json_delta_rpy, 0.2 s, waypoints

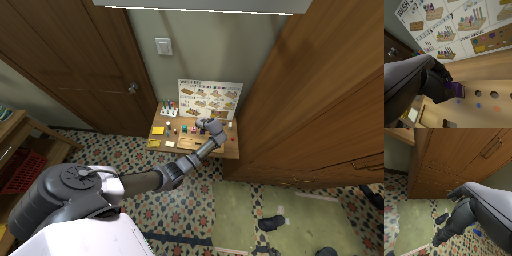R 269 -330 83, 0 0 -100, 100 0 0, 96, tips 15 -12 123, 26 105 124, 5 106 125, -16 106 122, -40 102 103. L 570 301 101, -1 0 -100, -33 -94 0, 20, tips 16 -29 124, 22 -64 125, 5 -66 125, -11 -40 64, -27 -38 58. Base. Head 45 60. Camera 207 47 856, 35 36 -87, 71 -70 0

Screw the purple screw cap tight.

{"right": {"position": {"x": 0.6, "y": 0.3, "z": 0.1}, "rotation": {"roll": 0.0, "pitch": -0.1, "yaw": 0.0}, "thumb": {"thumb_x": 0.0, "thumb_y": 0.1, "thumb_z": 0.0}, "index": {"index_x": 0.0, "index_y": -0.1, "index_z": 0.0}, "ring": {"ring_x": 0.0, "ring_y": -0.1, "ring_z": 0.0}}, "left": {"position": {"x": -1.4, "y": 0.1, "z": -1.0}, "rotation": {"roll": 0.0, "pitch": 0.0, "yaw": -29.5}, "grip": 0.05, "thumb": {"thumb_x": 0.0, "thumb_y": -11.0, "thumb_z": -3.0}, "index": {"index_x": 0.0, "index_y": 6.0, "index_z": -2.0}, "middle": {"middle_x": 0.0, "middle_y": 7.0, "middle_z": -3.0}, "ring": {"ring_x": 0.0, "ring_y": 0.0, "ring_z": -3.0}, "little": {"little_x": 0.0, "little_y": 0.0, "little_z": -1.9}}, "base": {"forward": 0.1, "left": -0.2, "turn_left": 0.0}}
